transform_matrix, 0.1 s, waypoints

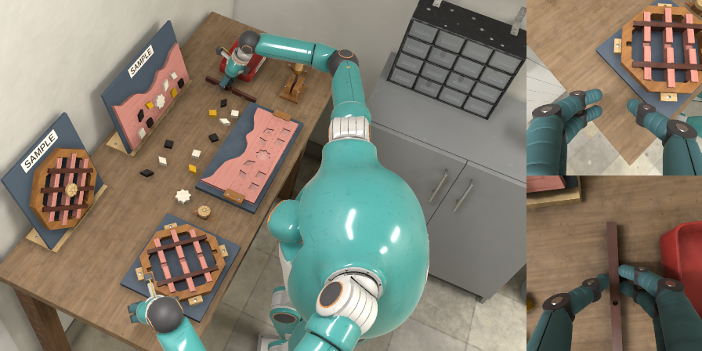R 364 -669 21, 28 -13 -95, -40 -92 1, 9, tips 0 -13 146, 12 13 147, -12 12 147. L 454 204 122, 22 -44 -87, -91 -42 -1, 30, tips 0 25 146, 12 -23 146, -12 -23 146. Base. Camera 311 788 1462, -6 -60 -80, -99 -7 12
right matrix: 0.874 -0.400 0.278 0.364 -0.379 -0.917 -0.126 -0.669 0.305 0.005 -0.952 0.021; gripper: 0.009; thumb: 0.000 -0.013 0.146; index: 0.012 0.013 0.147; middle: -0.012 0.012 0.147
left matrix: 0.362 -0.906 0.218 0.454 -0.791 -0.423 -0.442 0.204 0.493 -0.012 -0.870 0.122; gripper: 0.030; thumb: 0.000 0.025 0.146; index: 0.012 -0.023 0.146; middle: -0.012 -0.023 0.146
base: 0.000 0.000 0.000

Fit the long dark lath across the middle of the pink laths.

right matrix: 0.871 -0.401 0.284 0.364 -0.378 -0.916 -0.132 -0.669 0.314 0.008 -0.949 0.024; gripper: 0.000; thumb: 0.000 -0.003 0.142; index: 0.012 0.008 0.144; middle: -0.012 0.005 0.144
left matrix: 0.364 -0.906 0.216 0.453 -0.792 -0.423 -0.440 0.204 0.490 -0.011 -0.872 0.121; middle: -0.012 -0.023 0.147
